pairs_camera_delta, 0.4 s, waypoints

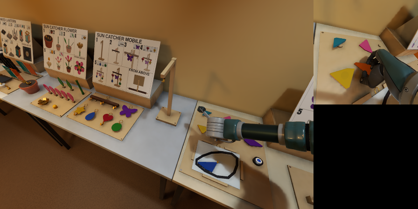R 307 149 665, 2 58 81, 89 -38 25, 12, tips 17 28 106, 18 65 108, 6 44 67, -10 40 59, -21 40 54. Base. Camera 571, 0 -71 -70

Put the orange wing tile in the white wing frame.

position x=-7 y=+0 z=+3 rotation rx=-0.5 ry=-3.9 rz=+4.1 grip=-3 thumb thumb_x=+0 thumb_y=+1 thumb_z=-1 index index_x=+1 index_y=-4 index_z=-1 middle middle_x=+0 middle_y=+1 middle_z=-2 ring ring_x=+0 ring_y=+1 ring_z=-1 little little_x=+0 little_y=+0 little_z=-1 | base forward=+0 left=+0 turn_left=+0.0
